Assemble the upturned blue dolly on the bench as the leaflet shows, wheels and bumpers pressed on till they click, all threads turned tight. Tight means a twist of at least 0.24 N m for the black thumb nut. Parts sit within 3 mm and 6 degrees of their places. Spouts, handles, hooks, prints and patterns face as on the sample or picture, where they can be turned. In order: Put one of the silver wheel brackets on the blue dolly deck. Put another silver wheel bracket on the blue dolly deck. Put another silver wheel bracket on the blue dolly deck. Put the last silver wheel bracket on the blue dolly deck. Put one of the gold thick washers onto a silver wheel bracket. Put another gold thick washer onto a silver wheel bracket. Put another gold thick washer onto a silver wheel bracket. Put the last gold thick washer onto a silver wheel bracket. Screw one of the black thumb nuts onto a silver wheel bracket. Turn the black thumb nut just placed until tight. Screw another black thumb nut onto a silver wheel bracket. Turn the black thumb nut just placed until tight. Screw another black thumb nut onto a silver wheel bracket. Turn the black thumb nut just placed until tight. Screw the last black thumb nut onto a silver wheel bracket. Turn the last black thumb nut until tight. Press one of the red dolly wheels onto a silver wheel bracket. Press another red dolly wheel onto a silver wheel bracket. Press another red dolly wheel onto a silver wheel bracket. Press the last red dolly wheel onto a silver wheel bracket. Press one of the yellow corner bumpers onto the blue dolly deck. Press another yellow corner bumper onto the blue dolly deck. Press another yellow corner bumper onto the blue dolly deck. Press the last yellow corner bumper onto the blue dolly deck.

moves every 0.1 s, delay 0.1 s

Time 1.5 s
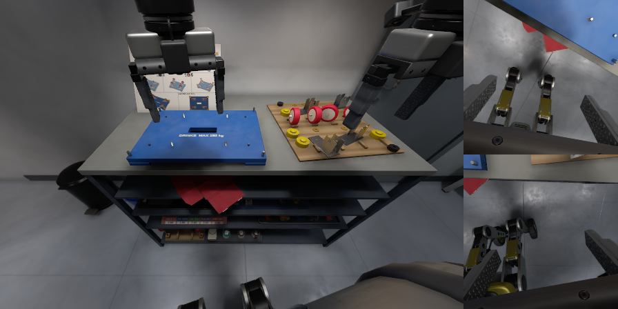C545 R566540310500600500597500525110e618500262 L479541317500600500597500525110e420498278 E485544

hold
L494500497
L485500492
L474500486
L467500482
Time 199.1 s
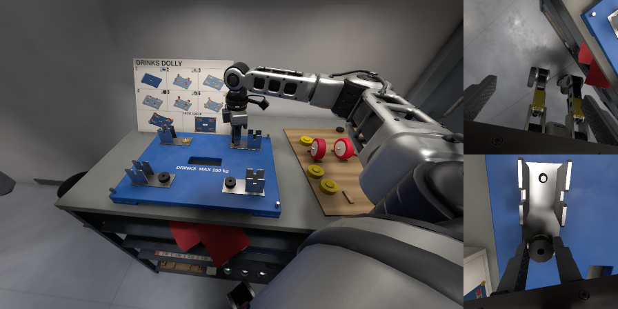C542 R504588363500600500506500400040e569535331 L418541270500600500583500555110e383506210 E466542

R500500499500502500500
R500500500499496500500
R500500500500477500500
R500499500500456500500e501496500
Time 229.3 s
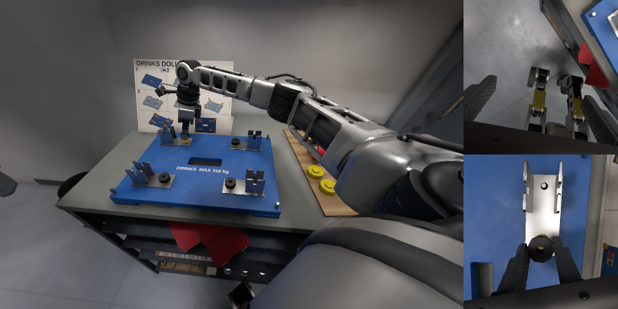C542 R457585368475597496484500599031e533538335 L418542270500600500583500555110e383506210 E466542

R500504500
R500504500
R500505500
R500504500
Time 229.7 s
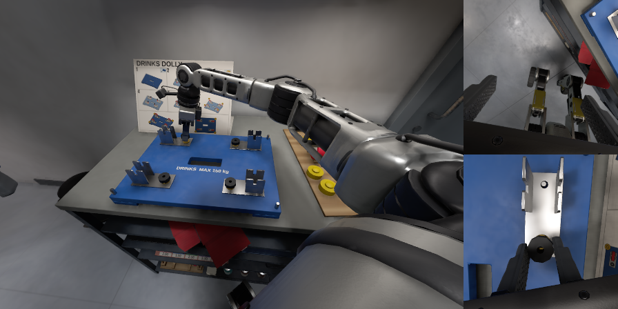C542 R457587368474597496484500599031e533539334 L418542270500600500583500555110e383506210 E466542

R500505500
R500504500
R501502500
R501502500
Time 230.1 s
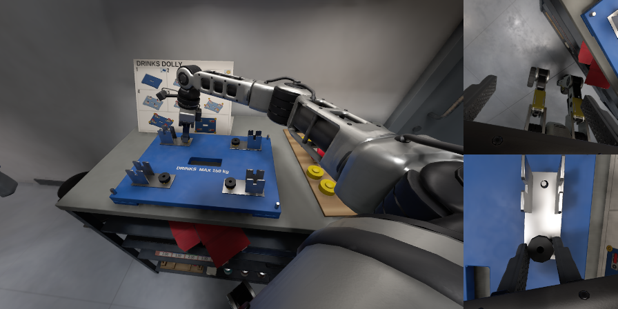C542 R456588368475597496484500599031e533540334 L418542270500600500583500555110e383506210 E466542

hold
hold
R500500500
hold
hold
hold
R500500500500500500510
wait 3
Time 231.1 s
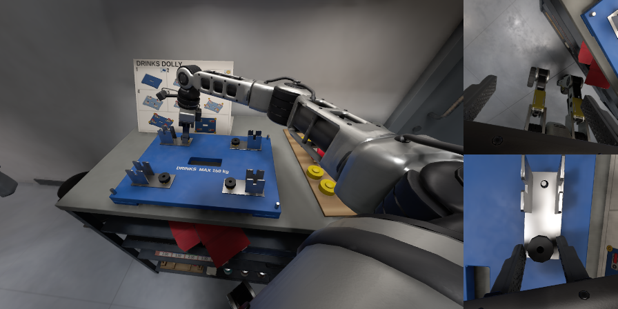C542 R456588368475597496484500599041e533540334 L418542270500600500583500555110e383506210 E466542

R500500500501498498500
R501501500503492494500
R501501500504486491500
R500500500504484489500
R500499500504485489500
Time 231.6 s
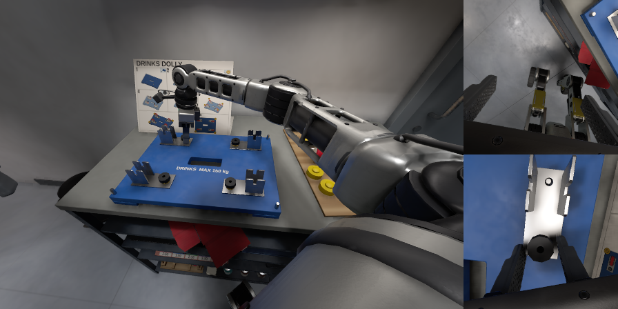C542 R457588368484599497471498596041e526538333 L418542270500600500583500555110e383506210 E466542

R500498500504485489500
R500499500503480490500
R500500500502470494500
R500500500500462498500
